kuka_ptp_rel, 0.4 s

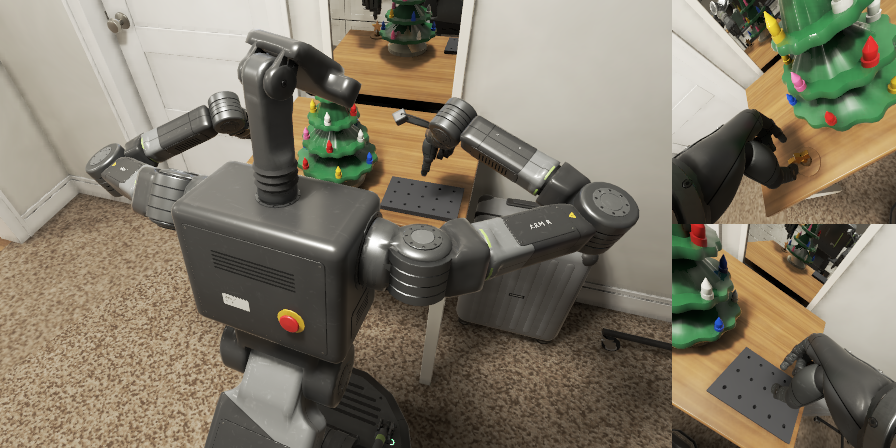R joints 90 51 -71 123 64 -77 65, 481 -127 913, -3 17 -98, 98 18 0, 13, tips 15 27 124, 15 67 125, 6 43 74, -10 40 66, -21 39 60. L joints 53 67 -32 139 57 -92 59, 411 257 892, 0 -4 -100, -100 -3 0, 24, tips 15 -20 124, 15 -74 125, 6 -44 74, -10 -40 66, -22 -39 60. Torso joints 190. Base. Camera -391 -315 1596, 64 32 -70, 39 -92 -7

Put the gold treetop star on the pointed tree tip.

R: GRIP(13.2)
L: PTP_REL {A1 -0.72, A2 0.03, A3 -0.35, A4 -0.06, A5 -0.84, A6 0.63, A7 0.04}
L: GRIP(19.8)
L: SET_thumb({thumb_x 0.0, thumb_y -5.1, thumb_z -0.2})
L: SET_index({index_x 0.2, index_y 3.8, index_z 0.1})
L: SET_middle({middle_x 0.0, middle_y -0.4, middle_z 0.7})
L: SET_little({little_x 0.8, little_y 0.0, little_z 0.0})
